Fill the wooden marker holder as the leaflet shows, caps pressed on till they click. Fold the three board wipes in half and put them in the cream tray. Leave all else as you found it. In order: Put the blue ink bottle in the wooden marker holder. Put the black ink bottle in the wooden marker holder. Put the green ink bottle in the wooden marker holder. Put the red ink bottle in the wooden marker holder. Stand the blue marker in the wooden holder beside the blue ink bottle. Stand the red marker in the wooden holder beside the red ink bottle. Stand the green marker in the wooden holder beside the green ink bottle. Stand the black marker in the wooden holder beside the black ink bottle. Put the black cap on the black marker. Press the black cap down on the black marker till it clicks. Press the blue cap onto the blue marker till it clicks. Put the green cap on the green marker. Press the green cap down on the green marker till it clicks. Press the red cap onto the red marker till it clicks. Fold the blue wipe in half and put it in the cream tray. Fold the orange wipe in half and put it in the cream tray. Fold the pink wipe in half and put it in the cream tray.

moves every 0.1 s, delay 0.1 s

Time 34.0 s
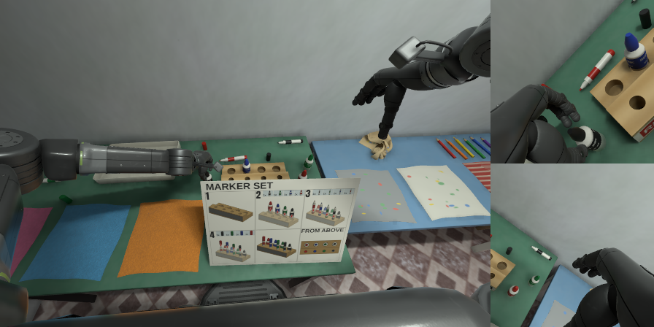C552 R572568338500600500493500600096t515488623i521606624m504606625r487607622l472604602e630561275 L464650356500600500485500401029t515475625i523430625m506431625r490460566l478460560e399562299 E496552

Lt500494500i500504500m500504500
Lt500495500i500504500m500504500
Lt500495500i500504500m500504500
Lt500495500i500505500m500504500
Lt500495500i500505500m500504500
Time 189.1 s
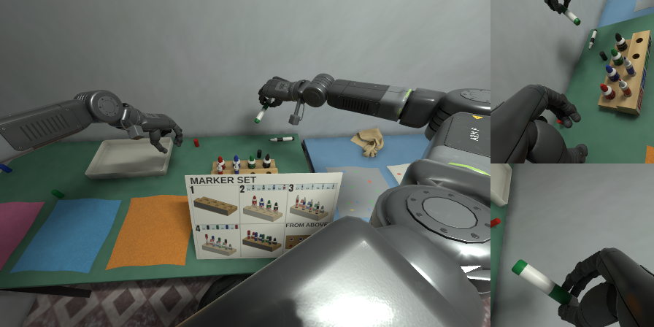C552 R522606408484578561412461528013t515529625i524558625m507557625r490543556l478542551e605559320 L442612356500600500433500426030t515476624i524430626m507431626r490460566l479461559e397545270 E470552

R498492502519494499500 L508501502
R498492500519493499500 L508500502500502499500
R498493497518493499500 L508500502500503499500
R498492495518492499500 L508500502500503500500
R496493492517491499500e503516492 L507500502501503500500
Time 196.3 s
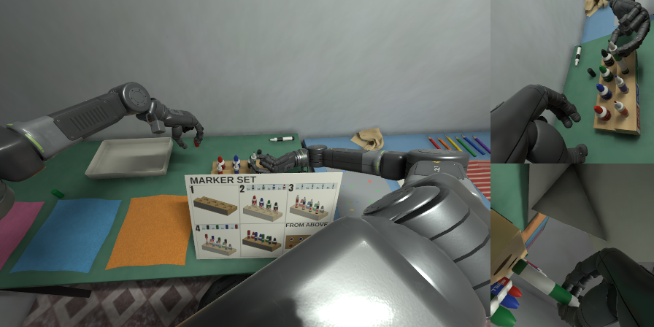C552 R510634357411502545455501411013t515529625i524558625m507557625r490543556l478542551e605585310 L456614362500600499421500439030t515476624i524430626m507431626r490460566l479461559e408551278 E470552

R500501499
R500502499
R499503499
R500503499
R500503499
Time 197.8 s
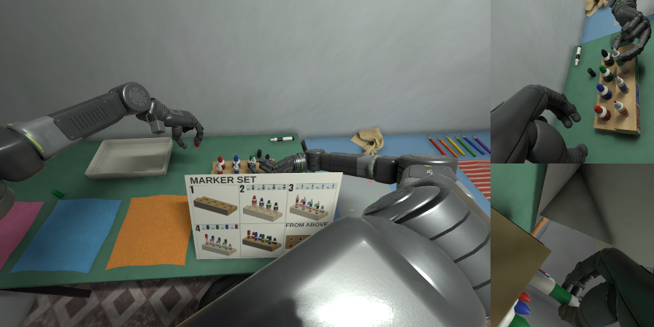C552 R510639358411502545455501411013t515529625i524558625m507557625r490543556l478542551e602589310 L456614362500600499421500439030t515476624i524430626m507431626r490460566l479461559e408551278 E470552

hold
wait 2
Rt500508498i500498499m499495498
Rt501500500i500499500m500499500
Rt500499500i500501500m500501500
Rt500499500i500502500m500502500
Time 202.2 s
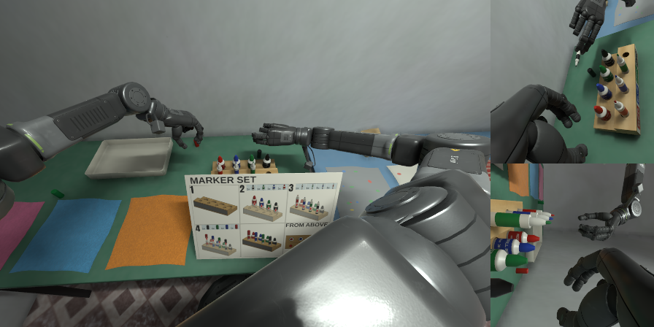C552 R516629385445549567417463459030t515524624i524569625m506569625r490540566l478540559e607576312 L456614362500600499421500439030t515476624i524430626m507431626r490460566l479461559e408551278 E470552

R503512514486512499500
R502512514486512499500
R502513514486513499500
R503512513486513500500
R503511512486513500500
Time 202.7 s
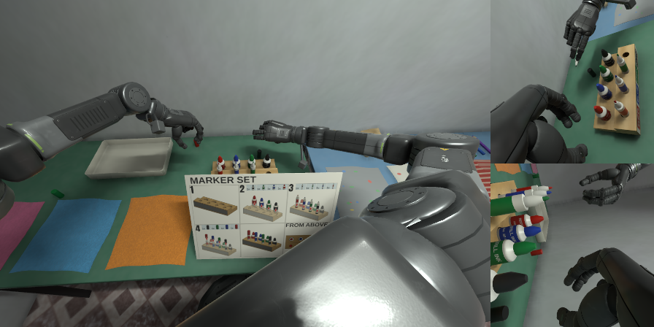C552 R518637392459566563411457487030t515524624i524569625m506569625r490540566l478540559e604578315 L456614362500600499421500439030t515476624i524430626m507431626r490460566l479461559e408551278 E470552

R504511512486513500500
R504511512486513500500
R504511511486513500500
R504510511487513500500
R505510511487513500500
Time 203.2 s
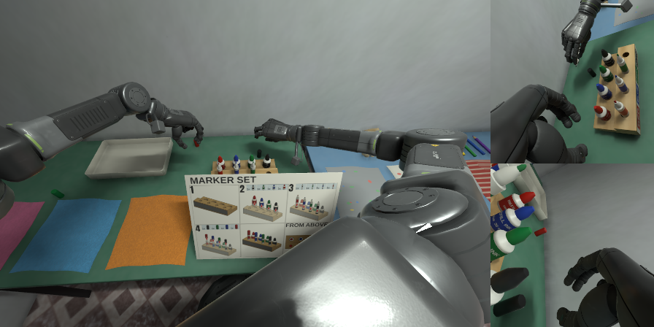C552 R521644398472580553411457517030t515524624i524569625m506569625r490540566l478540559e601578318 L456614362500600499421500439030t515476624i524430626m507431626r490460566l479461559e408551278 E470552

R505510510487514500500
R506509510488514500500
R505508509488514500500
R506507509488514500500
R507506509488515500500
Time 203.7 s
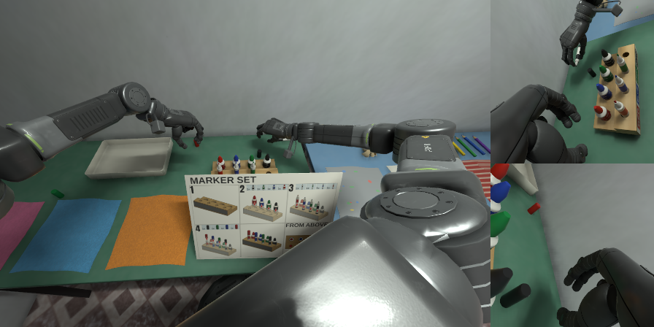C552 R524649403482590540419463546030t515524624i524569625m506569625r490540566l478540559e597574323 L456614362500600499421500439030t515476624i524430626m507431626r490460566l479461559e408551278 E470552

R508506509489515500500
R508505509489516500500
R508504509490516500500
R508503508490516500500
R509502508490516500500
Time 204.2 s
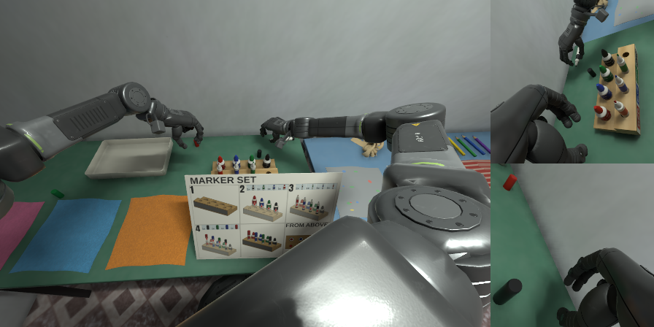C552 R529653407490596527435474572030t515524624i524569625m506569625r490540566l478540559e592569329 L456614362500600499421500439030t515476624i524430626m507431626r490460566l479461559e408551278 E470552

R510501508491516500500
R510500508492517499500
R511500507492517499500
R511498508492518500500
R511497508493517500500
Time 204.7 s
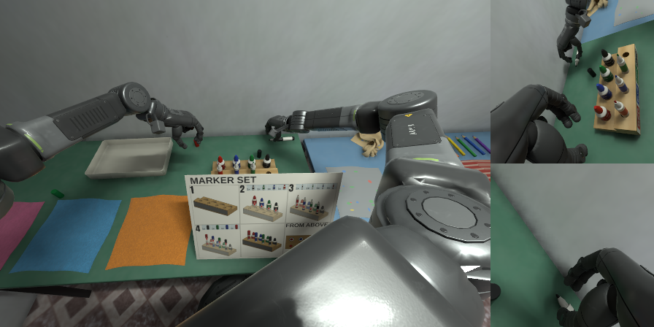C552 R534654411496599514459486590030t515524624i524569625m506569625r490540566l478540559e588566332 L456614362500600499421500439030t515476624i524430626m507431626r490460566l479461559e408551278 E470552

R512496507494518500500
R512494507495518500500
R511493506495516500500
R510493506496514499500
R508494504497511499500
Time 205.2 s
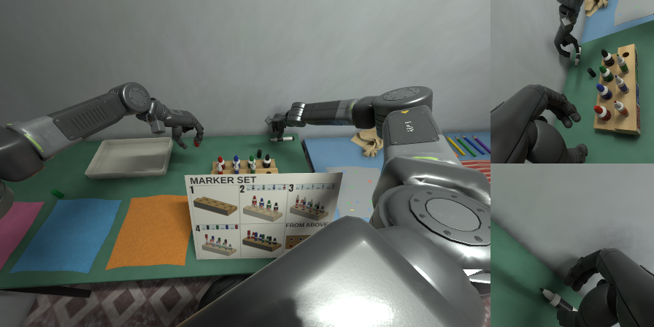C552 R540652415499600505486495599030t515524624i524569625m506569625r490540566l478540559e585565334 L456614361500600499421500439030t515476624i524430626m507431626r490460566l479461559e408551278 E470552

R505496501499507499500
R503497500500503500500
hold
hold
hold
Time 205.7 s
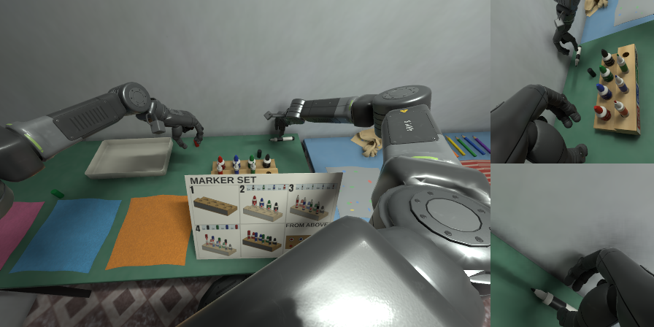C552 R542651416499600504492496600030t515524624i524569625m506569625r490540566l478540559e585564334 L456614361500600499421500439030t515476624i524430626m507431626r490460566l479461559e408551278 E470552

R499499499
R499501499
R499504499
R499506499
R499508500499500500500
R499510500
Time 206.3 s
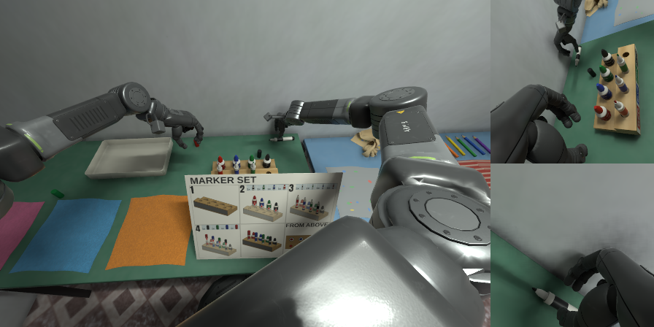C552 R541654416499600503492496600030t515524624i524569625m506569625r490540566l478540559e584566334 L456614361500600499421500439030t515476624i524430626m507431626r490460566l479461559e408551278 E470552

R499511501499500499500
R499510500
R499510500
R499510500500500500500
R499510501499499500500
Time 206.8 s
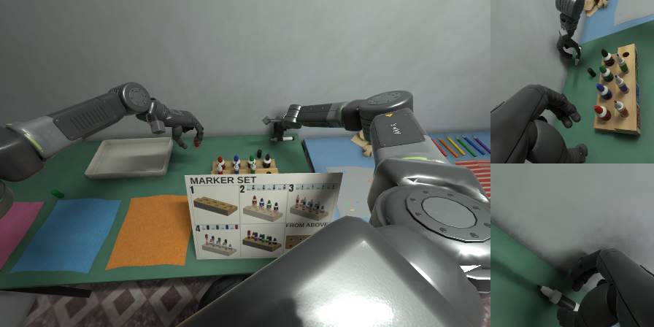C552 R541660417500600502492498600030t515524624i524569625m506569625r490540566l478540559e580569335 L456614361500600499421500439030t515476624i524430626m507431626r490460566l479461559e408551278 E470552

R499510501
R500509500
R499508499
R499505499
R499503499
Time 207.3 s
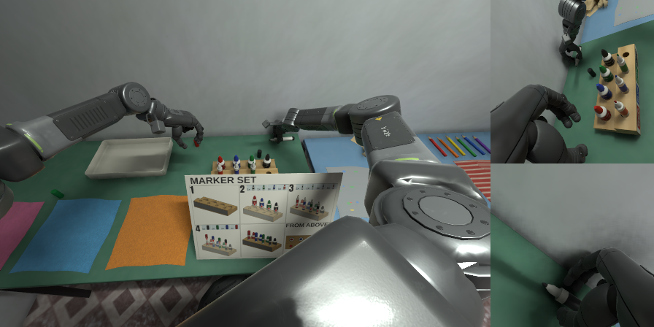C552 R541665418500600501491499600030t515524624i524569625m506569625r490540566l478540559e576572336 L456614361500600499421500439030t515476624i524430626m507431626r490460566l479461559e408551278 E470552

hold
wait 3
R499499499m500501500
hold
R500500499
Rm500502500
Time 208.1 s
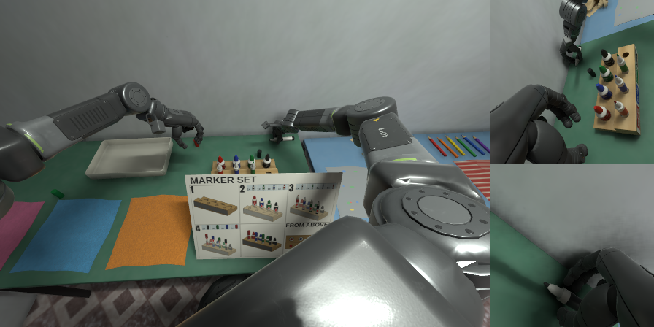C552 R541666418500600502491498600030t515524624i524569625m506568625r490540566l478540559e576573336 L456614362500600499421500439030t515476624i524430626m507431626r490460566l479461559e408551278 E470552

hold
hold
Rm500503500
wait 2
Rt500505500i500495500m500497501
Rm500496501
Rt500505500i500495500
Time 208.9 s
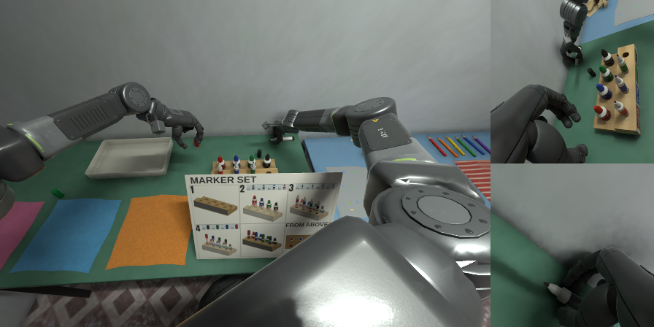C552 R541666418500600502491498600024t515527624i524566625m506566626r490540566l478540559e576573336 L456614362500600499421500439030t515476624i524430626m507431626r490460566l479461559e408551278 E470552

Rt500505500i500495500m500494500
R499498497t500504500i500495500m500494500
Rt500504500i500495500m500494500
Rt500501499i500499499m500498499
R500499498t501507498i499498499m500497498r500500499
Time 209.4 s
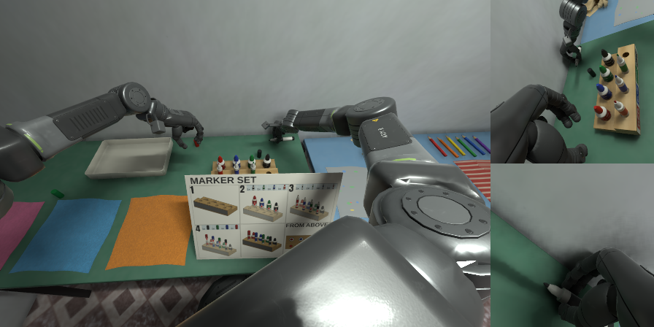C552 R541666418500600501491499600016t515530625i524561626m507560626r490540566l478540559e576573336 L456614361500600499421500439030t515476624i524430626m507431626r490460566l479461559e408551278 E470552

Rt501513496i499496498m500495497r500500497l501500498
R500500498t501516495i499494498m499494497
Ri499493498r500500497l501500497
R499500498t501514496m499493497r500500497
Rl501500498
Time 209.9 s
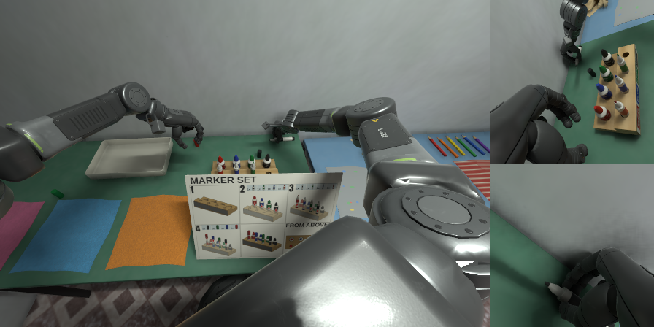C552 R541666418500600501491499600013t515532624i524561625m506560625r490540562l479540556e576573336 L456614362500600499421500439030t515476624i524430626m507431626r490460566l479461559e408551278 E470552

R500500499r500500497l500500498
Rl500500498
hold
Rr500501497l500501498
hold
hold
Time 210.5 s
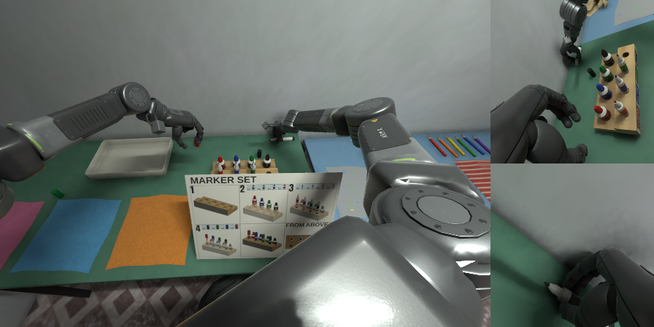C552 R541666418500600501491499600014t515532624i524560625m506560625r490540558l478540553e575573337 L456614362500600499421500439030t515476624i524430626m507431626r490460566l479461559e408551278 E470552

Rr500501499l500501498
R500499498
hold
Rr500501499
hold
R500500498
Rr499501499
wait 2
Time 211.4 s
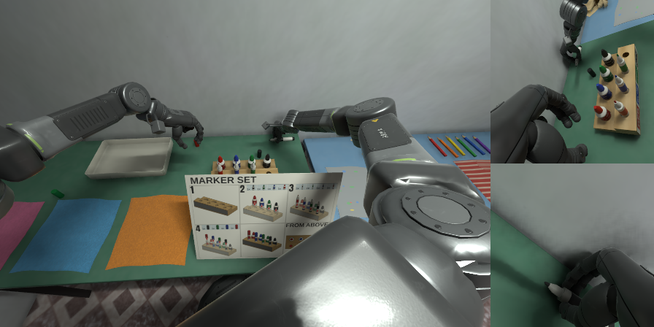C552 R541666418500600501491499600013t515532624i524561625m506560625r490543556l478542551e576573336 L456614362500600499421500439030t515476624i524430626m507431626r490460566l479461559e408551278 E470552

R500498499
hold
R500496499
R499493498
R499490498500500500500
R499490498
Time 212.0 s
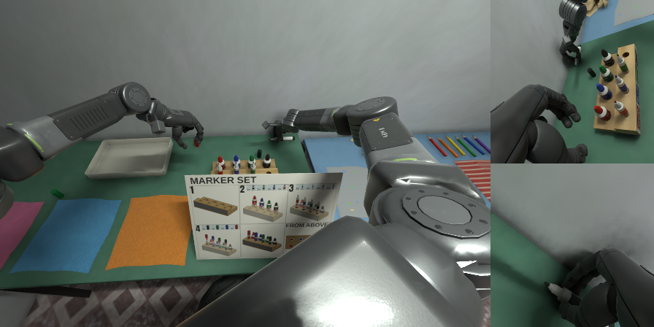C552 R541665418500600501491499600014t515532624i524561625m506560625r489543556l478542551e576572336 L456614361500600499421500439030t515476624i524430626m507431626r490460566l479461559e408551278 E470552

R500490498
R500492498
R500493499
R499495499
hold
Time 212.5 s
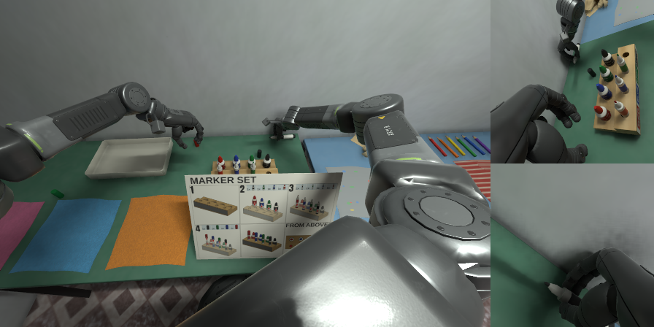C552 R541662418500600501491499600014t515532624i524561625m506560625r489543556l478542551e578571336 L456614361500600499421500439030t515476624i524430626m507431626r490460566l479461559e408551278 E470552

hold
hold
R500495497
R500491496
R501484494
R501479492
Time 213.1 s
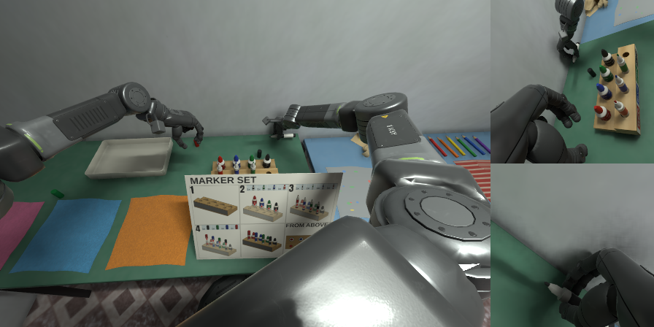C552 R541659417500600501491499600014t515532624i524561625m506560625r489543556l478542551e580569335 L456614361500600499421500439030t515476624i524430626m507431626r490460566l479461559e408551278 E470552

R502473490499500500500
R502470489
R502469487
R501470486
R501471486501501501500t500514496m500494498r500501500
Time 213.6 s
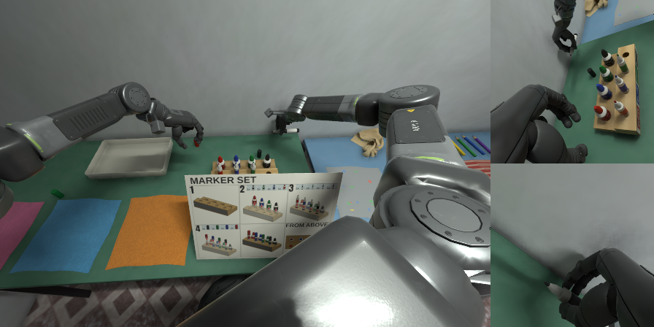C552 R542646412500600500491500600013t515532624i524561625m506560625r489543556l478542551e589562332 L456614361500600499421500439030t515476624i524430626m507431626r490460566l479461559e408551278 E470552

R501475487501501502500e516488491
R501481489503503505500e513491493
R500489492504504508500e513496491
R500495495506506512500
R500497497506507514500
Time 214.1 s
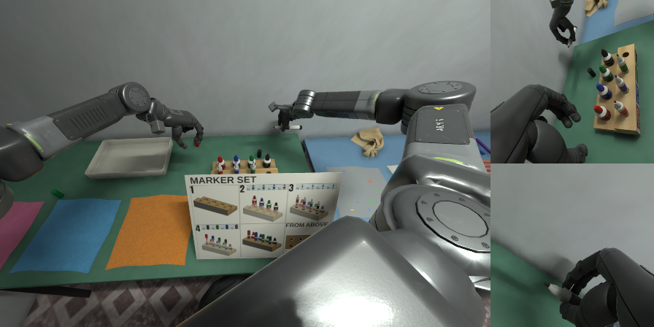C552 R542638409490599507497493600013t514532624i524560625m506561626r490543556l478542551e597559327 L456614362500600499421500439030t515476624i524430626m507431626r490460566l479461559e408551278 E470552

R501497496507507516500
R502495496507506516500
R502493494507505517500
R502490494506504517500
R502487491505503517500
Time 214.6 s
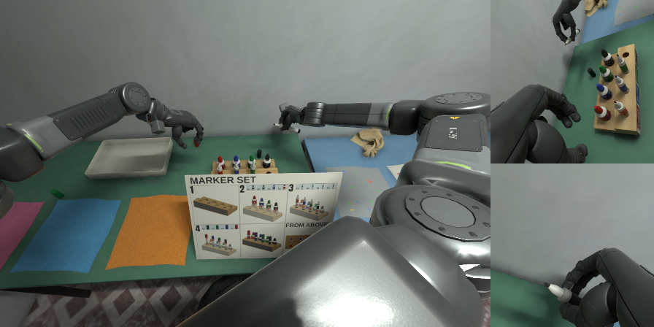C552 R542636408465592520510483598013t514532624i524560625m506561626r490543556l478542551e604561321 L456614362500600499421500439030t515476624i524430626m507431626r490460566l479461559e408551278 E470552

R501485491504502516500
R501484489503500516500
R500483488502499515500
R500482485501497514500
R497482483500496513500
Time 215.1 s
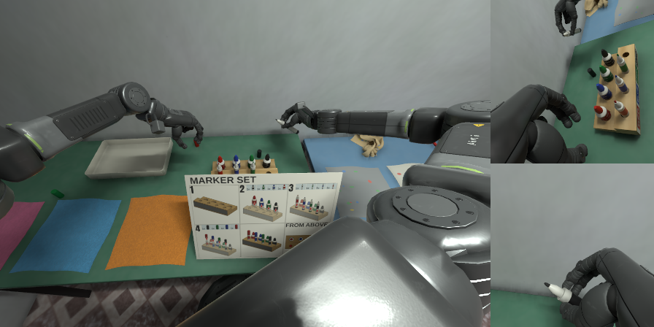C552 R541628403443578523515482597013t514532624i524560625m506561626r490543556l478542551e610559314 L456614362500600499421500439030t515476624i524430626m507431626r490460566l479461559e408551278 E470552

R496483481499495512500
R494483480497494511500
R493484478495493510500
R492485478494493508500
R493490481495494505500t502513496m500493497
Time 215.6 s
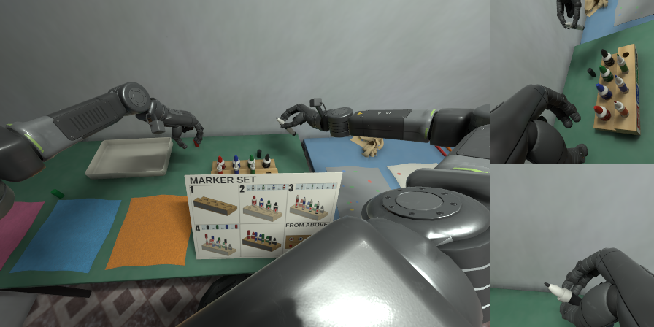C552 R538620393428568513508489599013t514532624i524560625m506561626r490543556l478542551e615555308 L456614362500600499421500439030t515476624i524430626m507431626r490460566l479461559e408551278 E470552

R494493486496495503500
R495495489497496503500
R495494490497497503500
R495495490497497502500
R494497487495496501500
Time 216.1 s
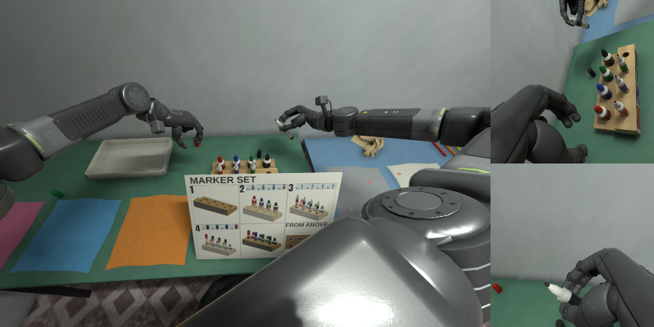C552 R536618387424564504501495600014t515532624i524560625m507561626r490543556l478542551e616553307 L456614362500600499421500439030t515476624i524430626m507431626r490460566l479461559e408551278 E470552

R491501481493494501500
R488504477491492502500
R486509475490492504500
R487511474490492506500
R487512473491492508500e499509501
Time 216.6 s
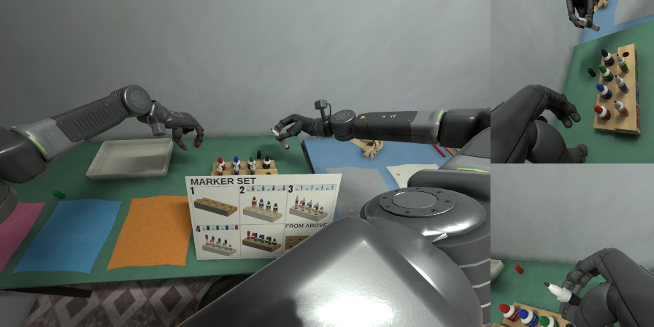C552 R530623376421559486490509599014t515532624i524560625m507561626r490543556l478542551e615554307 L456616362500600499421500439030t515476624i524430626m507431626r490460566l479461559e408552278 E470552

R488511473492493509500e499510501
R488509472493494511500e499509501
R489504473494495514500e498506502
R491502475495496516500e498507502
R496498479496498517500e499506501
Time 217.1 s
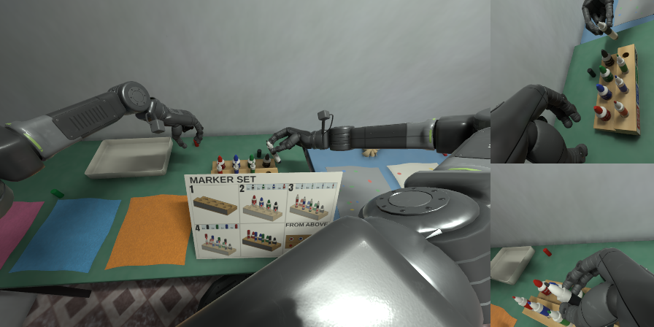C552 R525625363413540472477517596014t515532624i524560625m507561626r490543556l478542551e615556308 L456614362500600499421500439030t515476624i524430626m507431626r490460566l479461559e408551278 E470552

R500495483499501518500
R505492488501504518500e500504499
R510492493502507517500
R514492497503510515500
R518493500505512513500
